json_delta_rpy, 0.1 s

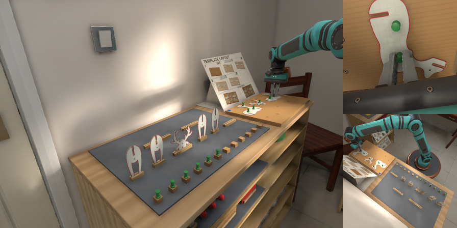R 760 -474 36, 0 0 -100, 94 35 0, 11. Base. Camera 47 573 377, 83 -43 -35, -48 -88 -6

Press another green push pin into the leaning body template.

{"arm": {"position": {"x": 0.0, "y": -0.1, "z": 0.3}, "rotation": {"roll": -0.1, "pitch": -0.2, "yaw": 0.0}, "grip": 0.23}}
